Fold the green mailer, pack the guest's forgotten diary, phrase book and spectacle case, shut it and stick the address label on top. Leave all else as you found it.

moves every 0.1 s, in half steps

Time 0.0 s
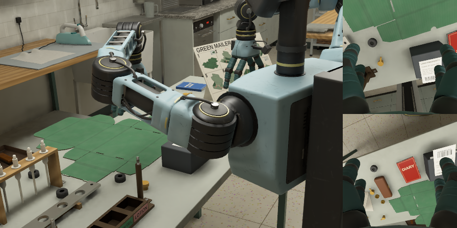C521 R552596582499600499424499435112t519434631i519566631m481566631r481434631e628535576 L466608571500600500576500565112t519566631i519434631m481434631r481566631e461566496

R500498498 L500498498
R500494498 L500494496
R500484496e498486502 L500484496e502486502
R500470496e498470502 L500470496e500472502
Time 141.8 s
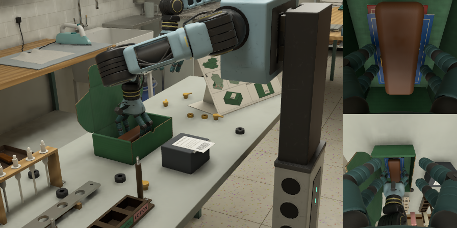C521 R491600643489597480585498448049t519468631i519533631m481532631r481465632e560537697 L460648606500600500415500552068t519542630i519458631m481458631r481542631e459568534

Rt500512500i500488500m500488500r500512500
Rt500513500i500487500m500488500r500513500
Rt500508500i500487500m500488500r500513500
Rt500506500i500494500m500494500r500507500
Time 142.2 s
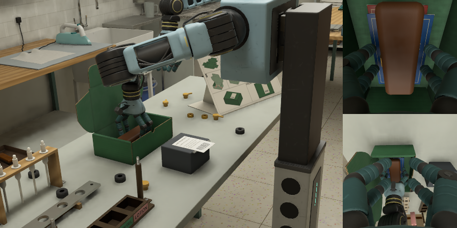C521 R491600643489597480585498448024t519481632i519521632m481520631r481477632e560537697 L460648606500600500415500552068t519542630i519458631m481458631r481542631e459568534

Rt500504500i500495500m500495500r500507500
Rt500505498i500495498m500495498r500506498
Rt500509497i500488496m500488496r500512496
Rt500501500i500499500m500499500r500502500 L502498498
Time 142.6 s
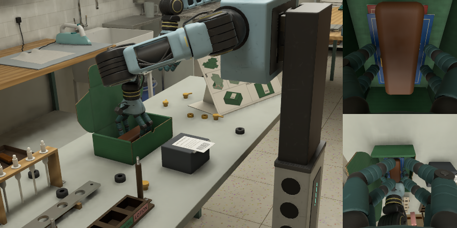C521 R491600643489597480585498448007t519488630i519512630m481511629r481487630e560537697 L460648606500600500415500552068t519542630i519458631m481458631r481542631e459568534

Rt500498501m500502501 L502486498
L502470496500502500500
L505442493
Rr500499500 L506420487
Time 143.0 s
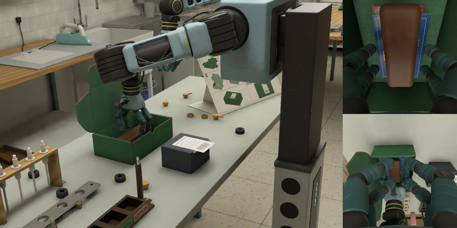C521 R491600643489597480585498448014t519485631i519515631m481515631r481485631e560537697 L460642606500600500415500553068t519542630i519458631m481458631r481542631e459566532

L503404474500502498500
L497396461502502498500
L483402441505500495500
L473410424507500493500
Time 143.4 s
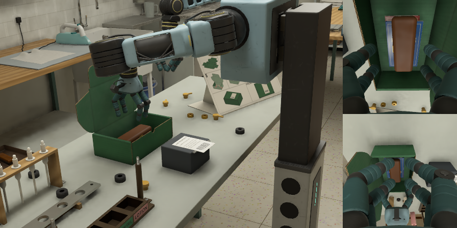C521 R491600643489597480585498448014t519485631i519515631m481515631r481485631e560537697 L459625599501600503415499553068t519542630i519458631m481458631r481542631e458559523

L463422409509500491500
L456426400511500491500
L454428398513500490500
L452426399516500488500
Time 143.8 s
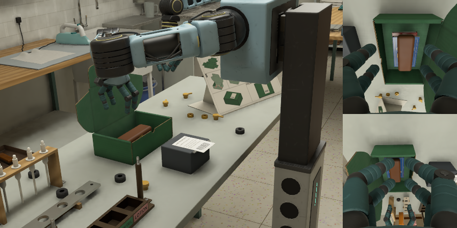C521 R490599643489597480585498448014t519485631i519515631m481515631r481485631e560537697 L451612582506599510415500553068t519542630i519458631m481458631r481542631e462554504

L450422403516500486500
L453424411516500486500
L467446439
L484472470
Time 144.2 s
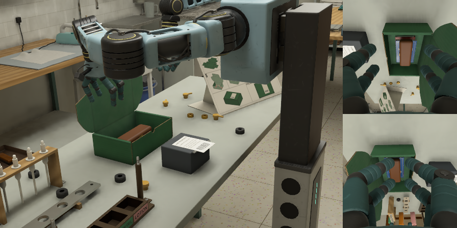C521 R490599643489597480585499448014t519485631i519515631m481515631r481485631e560537697 L444600569513597519415501553068t519542630i519458631m481458631r481542631e470550490

L497492492
hold
L504498500500500500500
hold
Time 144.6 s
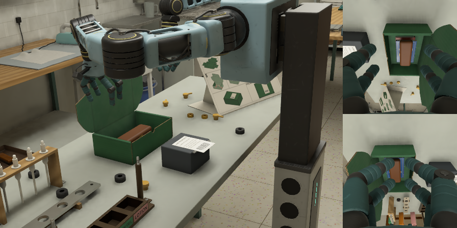C521 R490600643489597480585498448014t519485631i519515631m481515631r481485631e560537697 L444600568514597518415502553068t519542630i519458631m481458631r481542631e470550489

R496496501498500502500 L496496501502500498500t500493500i500507500m500506500r500494500
R462488515489500505500e490502497 L460486511509500493500t500487500i500513500m500512500r500488500e485494520
R422480531481502510500e479508493 L420478526518498488500t500487500m500512500r500488500
R394486543478502511500e463518487 L394484541520498486500t500488500i500512500m500512500r500488500
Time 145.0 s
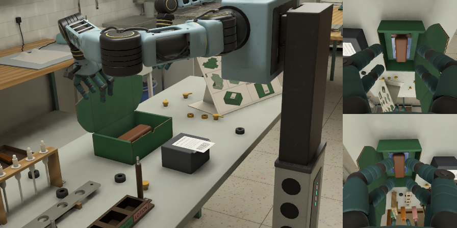C521 R482597646486595473585497448014t519485631i519515631m481515631r481485631e558537696 L436597571518595525415503553045t519530631i519469631m481468631r481532631e468549492

R388502544481502510500e452528482 L393498551518498488500t500489500i500512500m500512500r500488500
R409516537489502507500e448524477 L415514548t500489500i500512500m500512500r500488500
R436522528 L443520539t500490500i500511500m500512500r500488500
R468516516 L473516523t500497500i500505499m500506499r500495499
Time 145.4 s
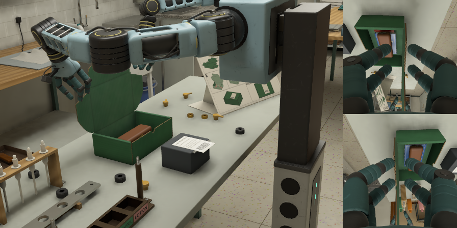C521 R466600652484593467585496447014t519485631i519515631m481515631r481485631e550541693 L421600579523593530415504553020t519517631i519481631m481481631r481519631e462551505

Lt500489497i500517494m500518494r500483494
L502500502t500497499i500505498m500506498r500495498
R502500500500500502500 Lt500489496i500517493m500517493r500483493
R502500500 Lt500500501i500500501m500500501r500500501
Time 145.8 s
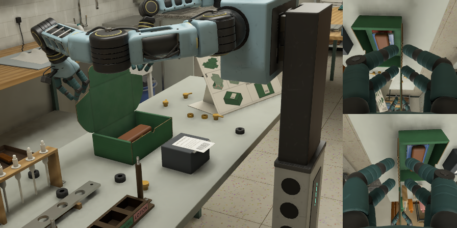C521 R466600652483593467585497447014t519485631i519515631m481515631r481485631e549542692 L420600580522593530415503553000t519510628i519493627m481493627r481508627e461551507

Lt500493498i500510497m500510497r500490497
Lt500507503i500490505m500491504r500508504
hold
R502500498 L504500500
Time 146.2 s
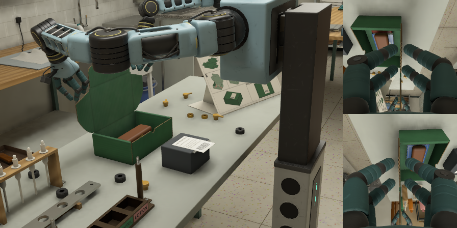C521 R465600652482593467585497447014t519485631i519515631m481515631r481485631e549542692 L420600580522593530415503553010t519514630i519488630m481488630r481512630e461551507

R500504498500498500500 L504504502500502500500r500505502
R495520493500492500500 L505518509500504500500
R491536491500488500500 L508534513500506500500
R490546487500490500500 L512546518500506500500
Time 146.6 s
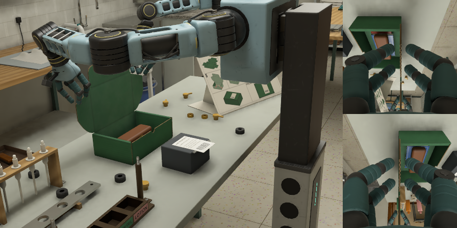C521 R464604651484593466587497451014t519485631i519515631m481515631r481485631e547544691 L421604581523593530416503555015t519516631i519485631m481485631r481515631e460552508

R492548483 L514550516500502500500
R496540483498512498500 L515542512498486498500
R500532486497530492500 L513530508495470493500
R505516491494552487500e496496498 L512516503492448487500
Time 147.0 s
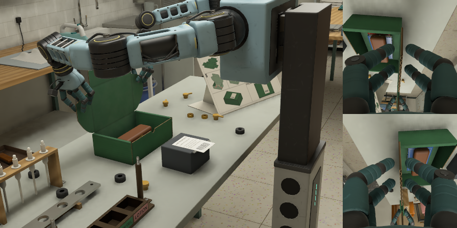C521 R463611649484593466582493444014t519485631i519515631m481515631r481485631e545547690 L422611583522593530412506546015t519516631i519485631m481485631r481515631e460555509

R509506493490568483500e506484503 L512506500490432485500
R513500494490578485500 L515500496490422485500
R515498490492582487500 L519496492492418487500
R518498484495582491500 L525498491495416491500t500499500
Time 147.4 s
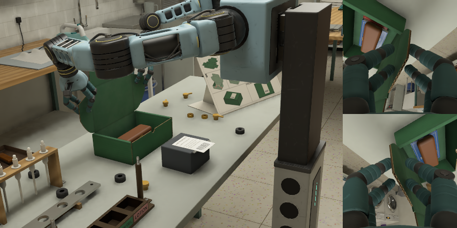C521 R464612647477593470548484414016t519484631i519515631m481517631r481485631e547544691 L424612583515593534401516502016t519517631i519485631m481484631r481515631e462554504

R521498478497584494500e508464501 L529498492497416496500
R519496474498584498500 L533498496498416498500m500501500
R518496470500586498500m500497499 L534498500498414500500
R514498469500586498500t500503499 L534498504498414500500t500496499
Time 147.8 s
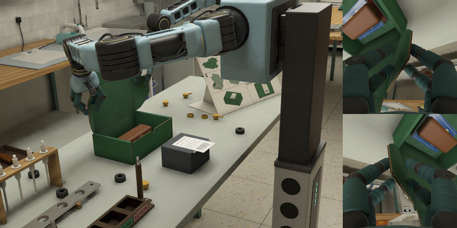C521 R467612643467593485500484401017t518482632i519515631m481518632r481485631e548537691 L429612582498593536413516453017t518518632i519485631m481483631r481516631e466553496

R510498469500586498500m500496499 L533498508500414500500m500502500
R506498468500586498500t500504499m500496499e458472463 L533498512500414500500m500503500
R502498468500586498500t500504499e451474454 L530498516500414500500t500496499
R498498468500586498500t500505499m500495499 L528498518498416500500e482496528
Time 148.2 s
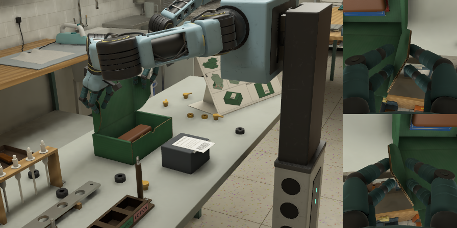C521 R468612638465594503451485414017t518483632i519515631m481517631r481485631e541532685 L434612584480594529447515416016t518516631i519485631m481483632r481516631e467552494

R496498469500586500500 L526498519498420500500t500496499m500503499e477496539
R492498471500584500500m500495499 L520498517500438500500
R491500475500576500500t501505499m500494499 L511498511500464502500
R494500483502550500500m500494498 L502498500500506502500m500504499
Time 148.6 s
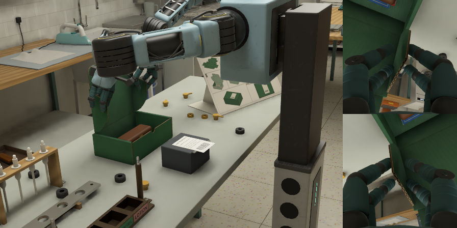C521 R466612634471594520417486446015t519484632i519515631m481517632r481485631e532531675 L436612586471594521477514404015t518515631i519485631m481483632r481516631e464552499

R500500496502516500500t500504498m500493498 L493498491498542502500t501497499m500504498
R507498509502474500500 L488498484498568502500m500505498
R514498520502442500500 L486498484498578504500
R515498524502424498500m500493498e540498547 L487498488497582508500
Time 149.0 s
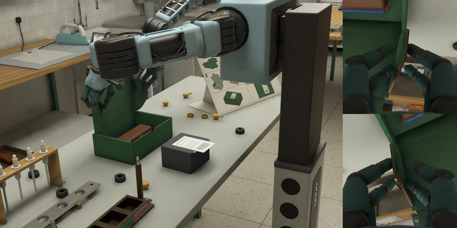C521 R466612635469594516427487433014t519485630i519515631m481516632r481485631e533531676 L434612584480594529442512420014t519514631i519485631m481484631r481516631e466552496

R515498526504418499500e543498546 L487498490497582510500t500498499
R511498524506416499500e539498539 L489492489497580512500
R508498519510418499500t500502500m500494498 L490484487497574512500
R508494519510420501500t500501500m500495498 L494464481497562510500t499500500
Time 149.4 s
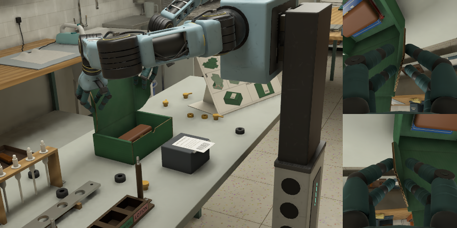C521 R468612639465594503468491406013t519486630i519515631m481513631r481485631e540531684 L432610582489593535411506455013t519513630i519485631m481487630r481516631e468551493

R510486517510426501500 L499444476497548508500t499501500m500498501
R518466516510438501500m500498499 L505424476495538507500t500502501m500497501
R524446515508452501500t500499500m500500499 L515410480495534505500
R526436515500470500500t500498501m500503501 L523396493491532505500
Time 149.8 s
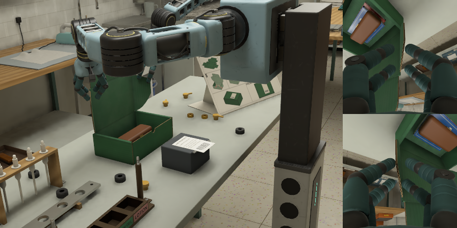C521 R470605641465593495504496400013t519486630i519515631m481511629r481485631e547530688 L432597578494594535403502477014t519515631i519485631m481485631r481516631e470549490

R524442517490486497500m500505502 L529388510487534504500t500501500
R519462523473510491500e539504523 L525394543481540504500
R515482528458530485500m500503501 L515408574477546505500e445458604
R510498533446546481500 L509424604473552505500e441454636
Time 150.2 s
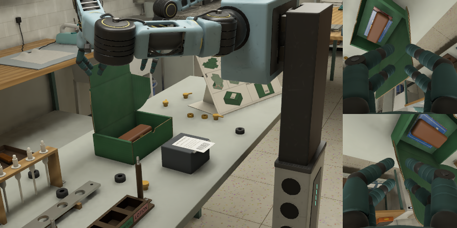C521 R473599644469593481496479402015t519485631i519515631m481515631r481485631e554530693 L436580585498597525400498502015t519516631i519485631m481485631r481516631e465544499

R508504533440554480500 L511440618473556507500e451450653
R510504533440556478500 L523462626471560506500
R512504532440556478500 L533482625473562507500
R512504530440554480500 L536496611475556507500
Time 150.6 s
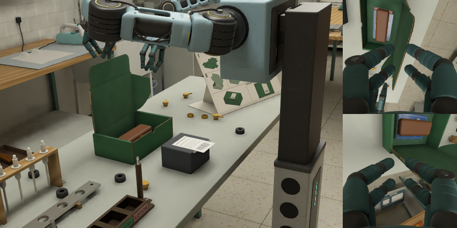C521 R474600650470586458461449423015t519485631i519515631m481515631r481485631e561537698 L439574607502600508407499537015t519516631i519485631m481485631r481516631e458536526

R512506530440554480500 L533504591479546505500
R510514530444550481500 L523504557487530504500
R510530530452544484500
R509562527467530488500 L503500504
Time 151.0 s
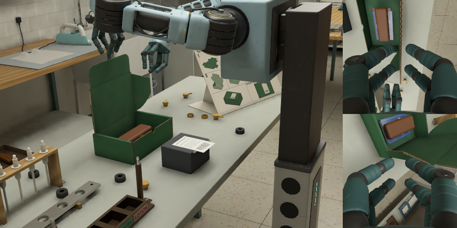C521 R476603655464573442437435458015t519485631i519516631m481516631r481485631e569545701 L443574617500600500415501553015t519516631i519485631m481485631r481516631e459534543

R509586523483518494500e506540503 L500500496
R506572515e496528498 Le502498502
hold
hold
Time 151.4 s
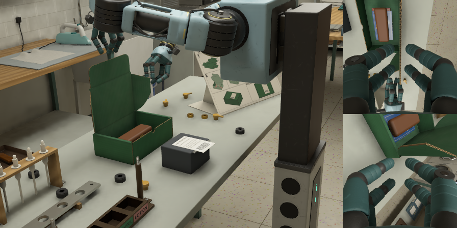C521 R477614658463571440434434464015t519485631i519516631m481516631r481485631e570550701 L442574617500600500415500553015t519516631i519485631m481485631r481516631e459534543

hold
hold
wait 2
L500500496
R500498496 L500500496
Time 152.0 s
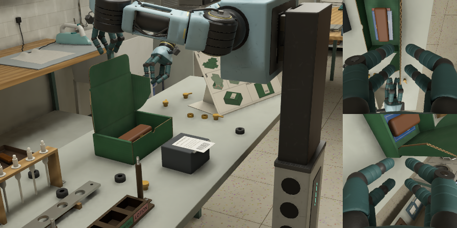C521 R477614658463571440434434464015t519485631i519515631m481516631r481485631e570550701 L442574616500600500415500553015t519516631i519485631m481485631r481516631e459534542

hold
hold
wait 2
L500502498t500495500i500505500m500504500r500495500
L502508498
